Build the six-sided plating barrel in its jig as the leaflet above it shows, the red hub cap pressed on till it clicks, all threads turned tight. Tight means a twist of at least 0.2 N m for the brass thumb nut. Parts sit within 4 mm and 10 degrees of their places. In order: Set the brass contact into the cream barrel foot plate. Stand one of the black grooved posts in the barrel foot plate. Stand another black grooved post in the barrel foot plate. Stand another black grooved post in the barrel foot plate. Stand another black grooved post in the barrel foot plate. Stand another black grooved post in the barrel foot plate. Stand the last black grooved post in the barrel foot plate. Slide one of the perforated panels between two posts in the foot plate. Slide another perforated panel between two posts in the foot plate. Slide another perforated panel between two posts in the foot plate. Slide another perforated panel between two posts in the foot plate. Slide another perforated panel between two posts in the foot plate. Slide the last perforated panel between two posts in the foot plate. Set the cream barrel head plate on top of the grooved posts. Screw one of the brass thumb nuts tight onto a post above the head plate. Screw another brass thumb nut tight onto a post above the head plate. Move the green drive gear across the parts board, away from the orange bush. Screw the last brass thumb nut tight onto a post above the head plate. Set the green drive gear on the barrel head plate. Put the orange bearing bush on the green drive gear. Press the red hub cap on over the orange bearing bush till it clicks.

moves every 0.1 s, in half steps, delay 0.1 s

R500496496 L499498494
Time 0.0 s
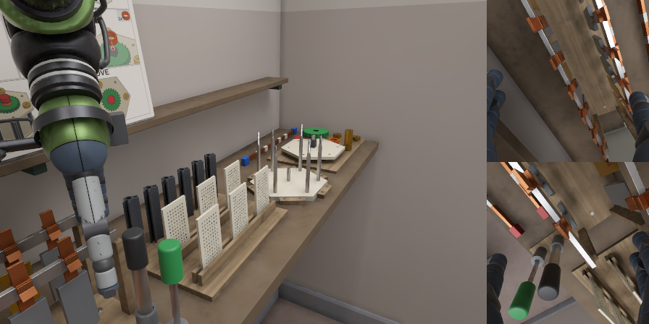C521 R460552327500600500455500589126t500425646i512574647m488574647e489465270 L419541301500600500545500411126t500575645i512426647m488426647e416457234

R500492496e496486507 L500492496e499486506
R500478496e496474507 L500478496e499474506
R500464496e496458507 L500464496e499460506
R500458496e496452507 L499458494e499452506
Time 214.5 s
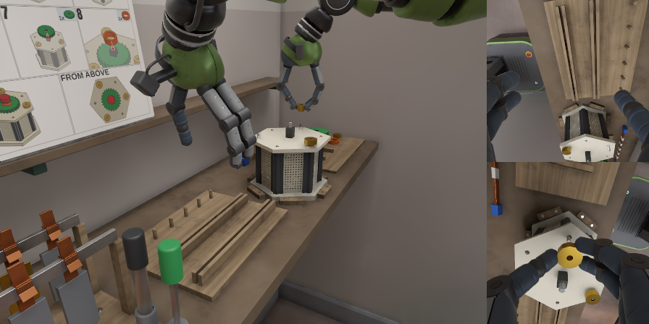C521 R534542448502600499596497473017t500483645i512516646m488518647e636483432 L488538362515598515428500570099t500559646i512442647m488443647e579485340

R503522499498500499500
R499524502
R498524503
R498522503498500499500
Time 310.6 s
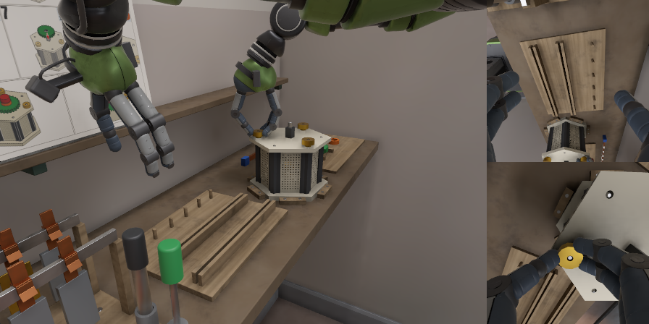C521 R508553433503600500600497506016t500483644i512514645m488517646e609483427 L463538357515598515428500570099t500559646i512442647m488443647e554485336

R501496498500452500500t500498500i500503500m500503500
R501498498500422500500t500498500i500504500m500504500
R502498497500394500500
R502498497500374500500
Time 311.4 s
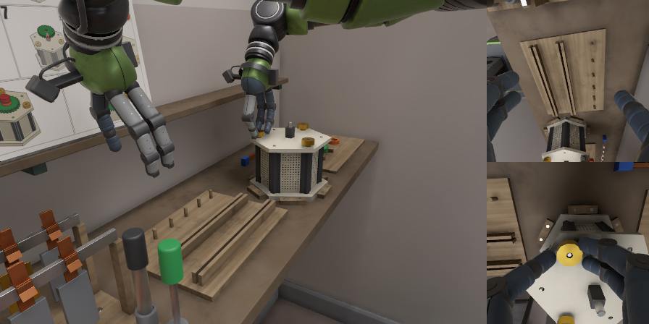C521 R508553433501600503526496596024t500479644i512520646m488522647e595478432 L463538357515598515428500570099t500559646i512442647m488443647e554485335

R504498500498356499500
R507498500498356499500i500501500
R506496501500356500500t500499501
R508496503500356500500t500498501i500501501m500501500
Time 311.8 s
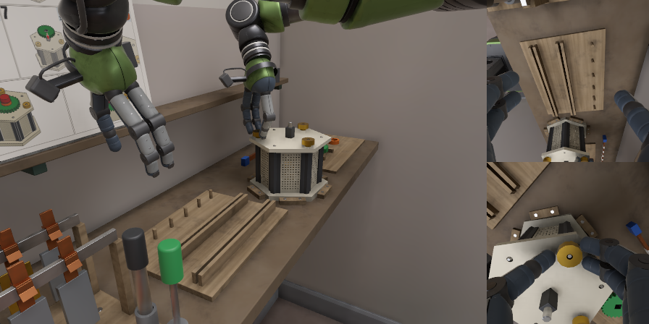C521 R508553433498600503452497588026t500478644i512521646m488522647e584472433 L463538357515598515428500570099t500559646i512442647m488443647e554485335

R508496503501356498500i500501501
R507496504501356498500
R505498503501356498500i500501500
R502498504501356498500
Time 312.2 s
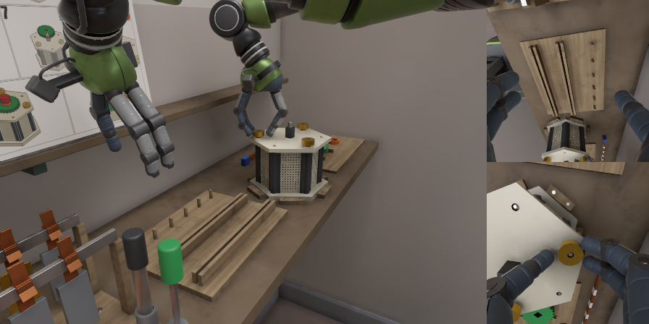C521 R509553433496600500401496510028t500477645i512522647m488523647e574464429 L463538357515598515428500570099t500559646i512442647m488443647e554485335

R502498504501356498500
R501498503501356498500
R502498501500358500500
R502500501501372498500
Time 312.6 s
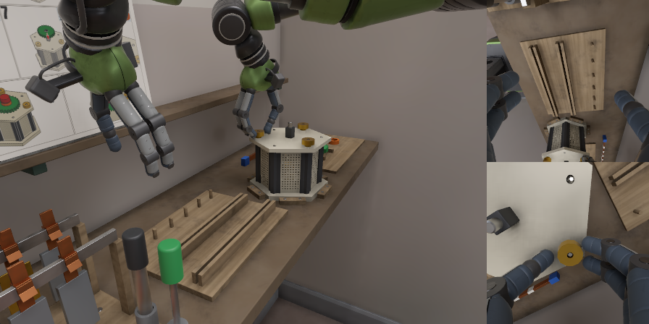C521 R508553434498600498421497439029t500477645i512523647m488523647e577467425 L463538357515598515428500570099t500559646i512442647m488443647e554485335

R502500501502394501500
R503498499502432501500
R503498499502466501500
hold
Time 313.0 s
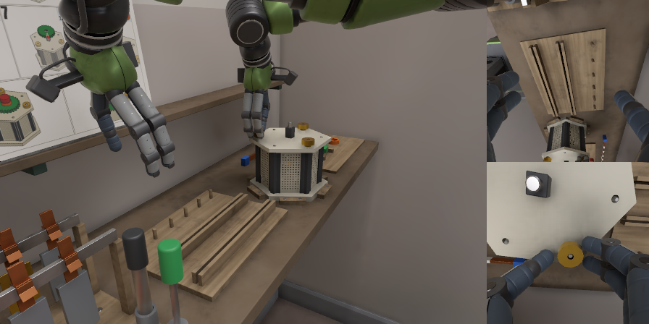C521 R508553434499600497467497405029t500477645i512523647m488523647e586473423 L463538357515598515428500570099t500559646i512442647m488443647e554485336

hold
hold
R504498500500480500500
R504498500500462500500
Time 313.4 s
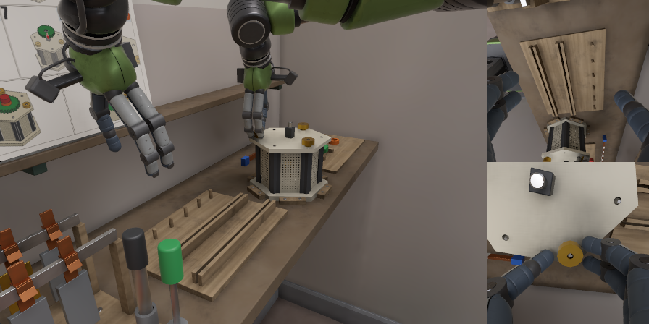C521 R508553434499600498470498405029t500477645i512523647m488523647e587473422 L463538357515598515428500570099t500559646i512442647m488443647e554485336

R506498499500448500500
R503498499499446502500
R501498498499462502500
hold
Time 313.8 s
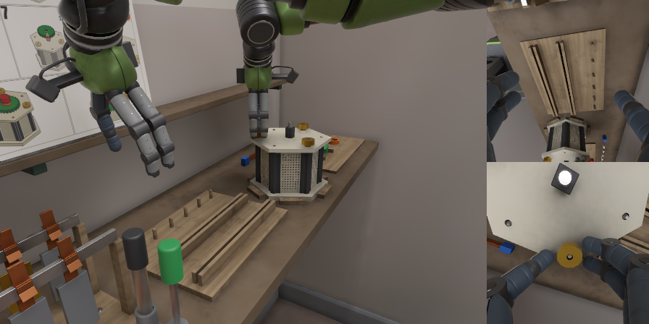C521 R508553434500600497502497400029t500477645i512523647m488523647e593477422 L463538357515598515428500570099t500559646i512442647m488443647e554485336

R502500501
R502500501500498500500
hold
hold
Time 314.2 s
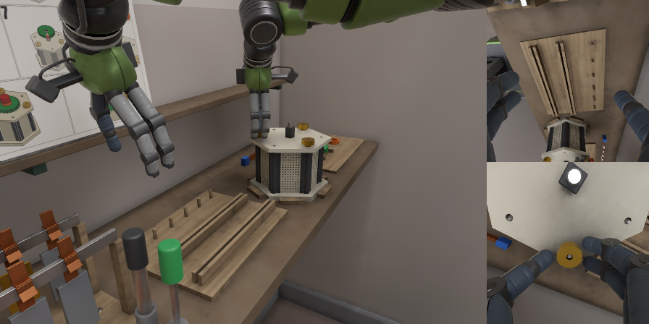C521 R508553434500600497504497400029t500477645i512523647m488523647e593477422 L463538357515598515428500570099t500559646i512442647m488443647e554485336

R503498499500502500500t500504500i500496500m500496500
R502500501500504500500t500505500i500495500m500495500
R502500501500508500500t500505500i500495500m500495500
R502500501500512500500t500505500i500495500m500495500
R503498502500520500500t500505500i500495500m500495500
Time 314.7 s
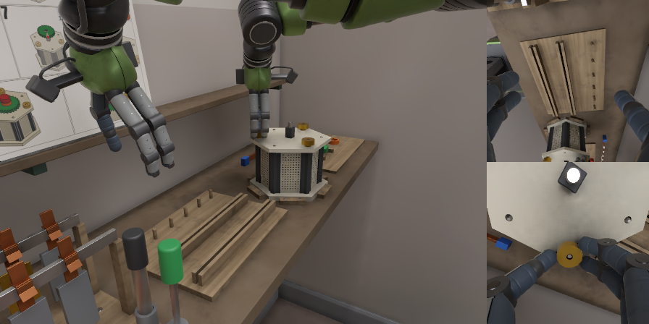C521 R508553434500600497502497400021t500481645i512519647m488519647e592476422 L463538357515598515428500570099t500559646i512442647m488443647e554485335

R503498502502532501500t500505499i500496499m500496499
R505498503500564500500t500515493i500488495m500488495
R505498503500596500500t500525486i500479490m500480490
R506498501500618500500t500528484i500477489m500477489
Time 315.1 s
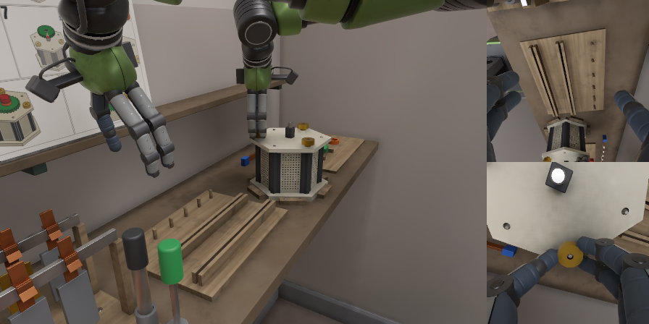C521 R508553434500600497483497401016t500483645i512517647m488517647e589475422 L463538357515598515428500570099t500559646i512442647m488443647e554485336

R506498501500626500500
R507496500500628500500t500525486
R507496500500628500500
R507496500500630500500
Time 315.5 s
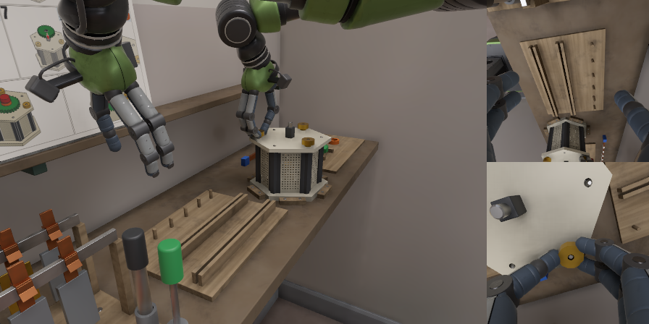C521 R509553434497600498416497446014t500485644i512516646m488516646e576466425 L463538357515598515428500570099t500559646i512442647m488443647e554485336

R506496499498630499500
R506496499498630499500
R506496499498630499500
R504496498498630499500
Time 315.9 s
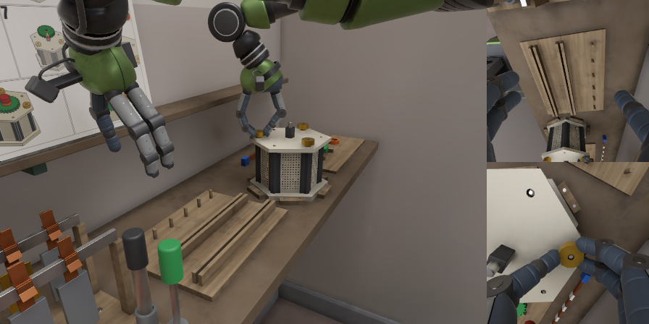C521 R509553433497600501401497510014t500485644i512516646m488516646e574464429 L463538357515598515428500570099t500559646i512442647m488443647e554485335

R504496498498630499500
R504496498497630501500
R503496499499630502500
R503498499499630502500
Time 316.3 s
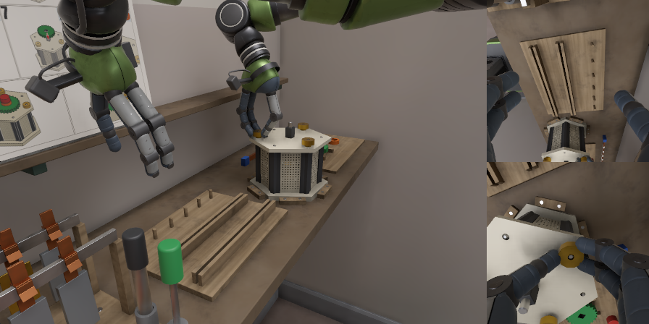C521 R509553433499600503436497577014t500485644i512516646m488516646e580468433 L463538357515598515428500570099t500559646i512442647m488443647e554485335

R503498499499626502500
R502498501497610501500
R503498502497592501500
R504498500499572502500
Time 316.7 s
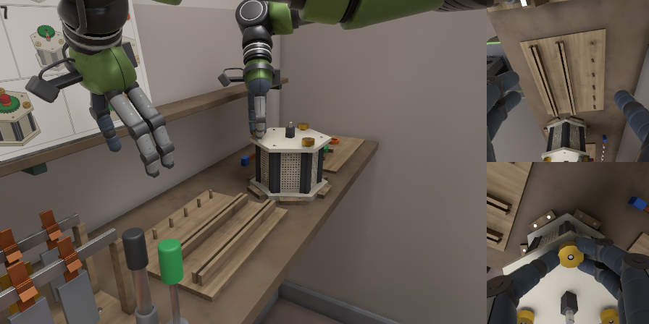C521 R508553432501600503504497600014t500485644i512516646m488516646e591476433 L463538357515598515428500570099t500559646i512442647m488443647e554485335

R506498501501556503500
R506498501501536503500
hold
hold
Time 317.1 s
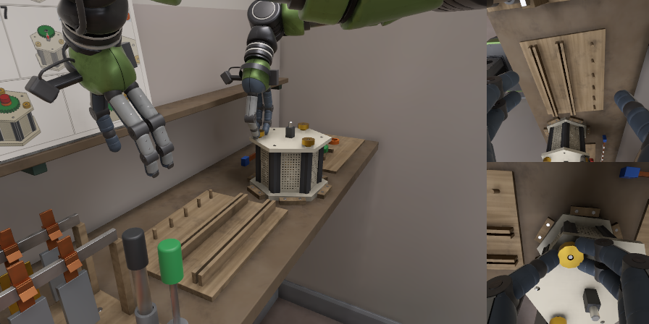C521 R508553433501600502539497592014t500484644i512516646m488516646e598479432 L463538357515598515428500570099t500559646i512442647m488443647e554485336

hold
R506498501500522500500
R506498501500538500500
R506498501500536500500
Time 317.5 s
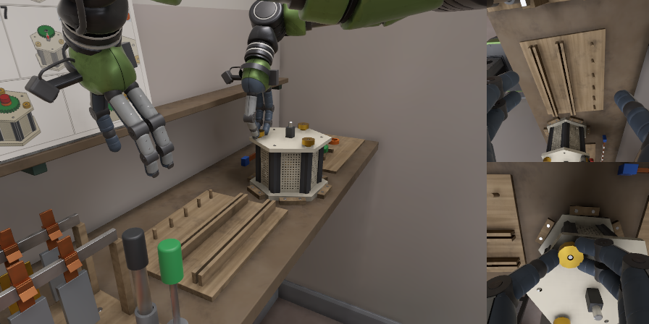C521 R508553433502600502543497590014t500484644i512516646m488516646e598479432 L463538357515598515428500570099t500559646i512442647m488443647e554485335

hold
hold
hold
hold
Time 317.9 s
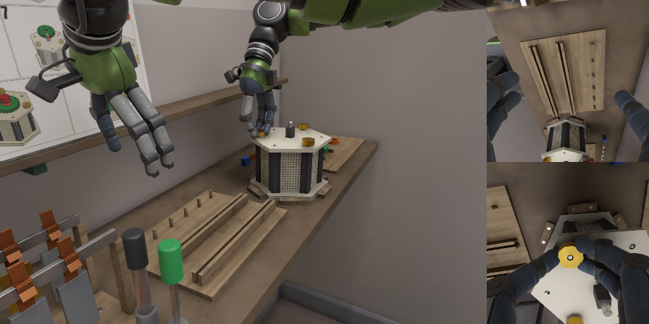C521 R508553433502600502555497583015t500484644i512515646m488516646e600480431 L463538357515598515428500570099t500559646i512442647m488443647e554485335

R507500500t500514494i500489496m500488496
Rt500499500i500499500m500499500
Rt500499500i500501500m500501500
Rt500498500i500503500m500503500
Rt500498500i500504500m500504500
R504496500t500493500i500508500m500509500
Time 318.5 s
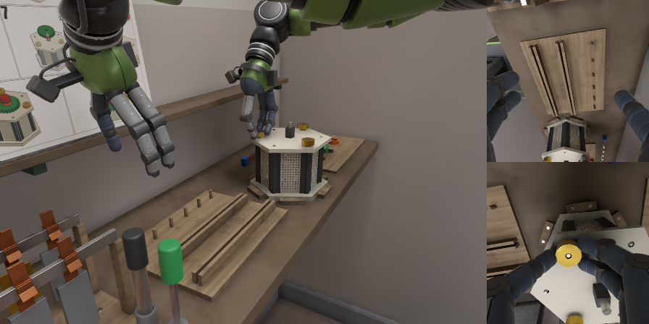C521 R508554433502600502556497583021t500480645i512519646m488518646e601480431 L463538357515598515428500570099t500559646i512442647m488443647e554485336

R502486501t500482500i500518500m500516500
R501476503t500476500i500523500m500522500
R504460505t500473500i500527500m500527500
R509448508t500478500i500523500m500524500
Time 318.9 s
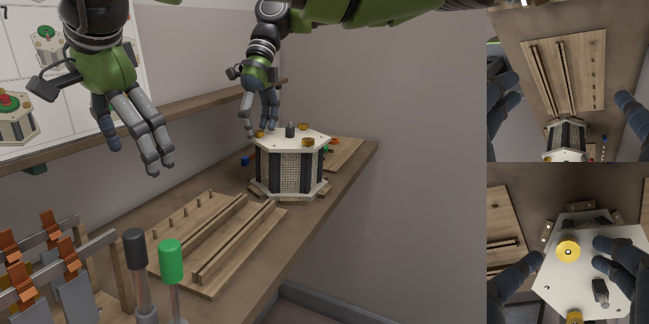C521 R508551433502600502556497583059t500461645i512537647m488536647e601480431 L463538357515598515428500570099t500559646i512442647m488443647e554485335

R519442519502496501500
R530446531t500493500
R551470555
R570498577
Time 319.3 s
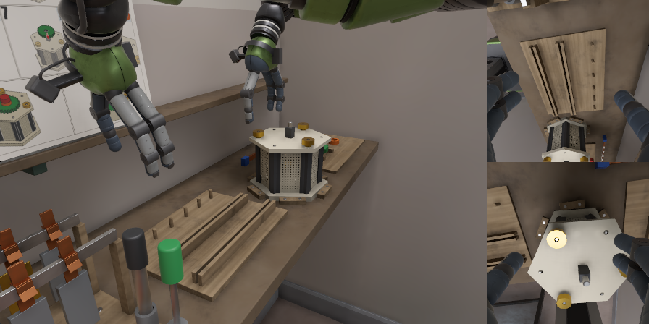C521 R511542436501600503555497583095t500443645i512556647m488556647e605481431 L463538357515598515428500570099t500559646i512442647m488443647e554485336

R582524591498504499500
R586538593498508499500
R585544595500510500500
R586548593500510500500
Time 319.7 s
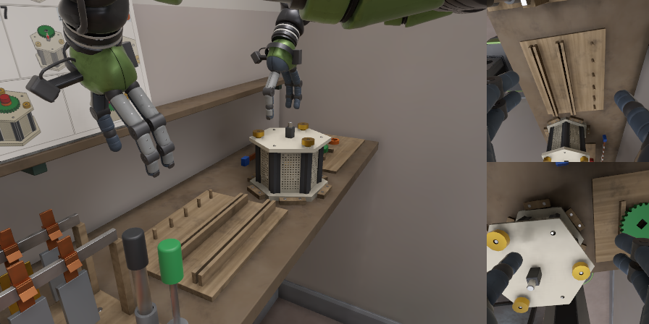C521 R525546452502600502557498582096t500443645i512556647m488556647e613483433 L463538357515598515428500570099t500559646i512442647m488443647e554485335

R584550592502510501500
R582554588501512498500
R578560584501510498500
R570566577501510498500
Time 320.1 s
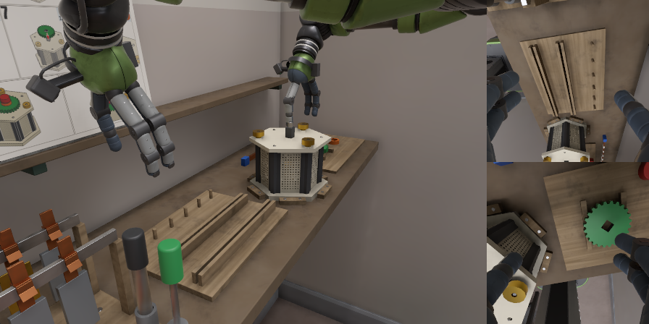C521 R539555468502600501563498578096t500443645i512556647m488556647e620485434 L463538357515598515428500570099t500559646i512442647m488443647e554485335

R557574564
R545576549502502501500
R529568530
R516554512502498501500
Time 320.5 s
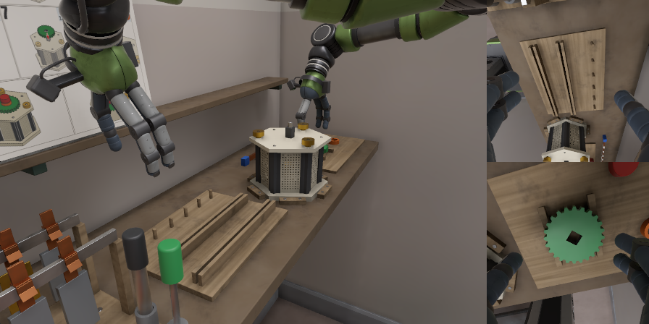C521 R549569479501600501565498576096t500443645i512556647m488556647e620484437 L463538357515598515428500570099t500559646i512442647m488443647e554485336

R506532501
hold
hold
hold
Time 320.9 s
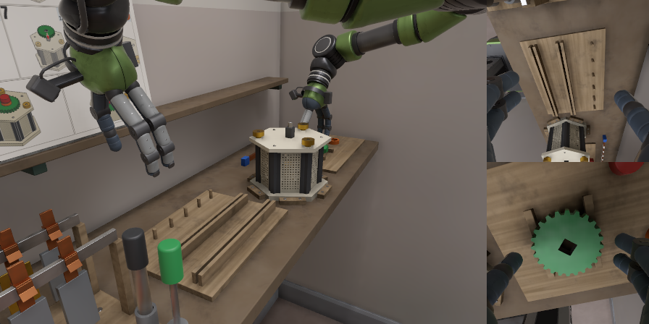C521 R549574480501600502564498576096t500443645i512556647m488556647e619484438 L463538357515598515428500570099t500559646i512442647m488443647e554485336

hold
hold
R500500500
R498500499
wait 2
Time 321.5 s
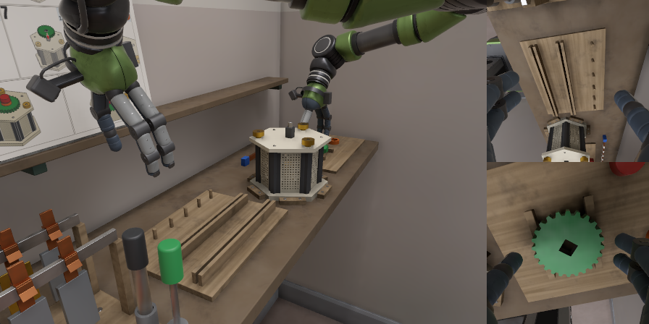C521 R549574480501600502564498576096t500443645i512556647m488556647e619484439 L463538357515598515428500570099t500559646i512442647m488443647e554485336

hold
R503512499t500505500i500496500m500496500
R503526499501500498500t500506500i500495500m500495500
R502530501t500506500i500495500
R502524501t500506500i500495500m500495500
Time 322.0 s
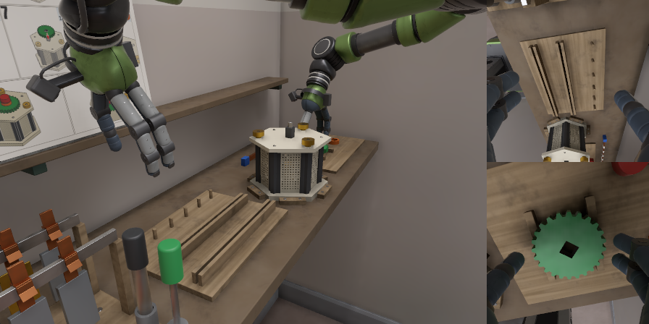C521 R549576480502600502564497576090t500446645i512553647m488553647e618484439 L463538357515598515428500570099t500559646i512442647m488443647e554485335

R500512500t500506500i500495500m500495500
Rt500506500i500495500m500495500
Rt500501500i500495500m500499500
Rt500503500i500498500m500498500
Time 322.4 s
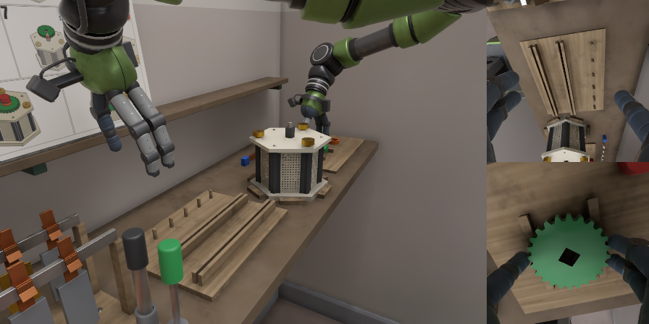C521 R549579480502600502564497576080t500451645i512548646m488549647e617483441 L463538357515598515428500570099t500559646i512442647m488443647e554485336

Rt500507500i500495500m500495500
R503496499t500511500i500493500m500492500
R503474499
R501444498500498500500t500510500i500492500m500491500
R496408491499492502500
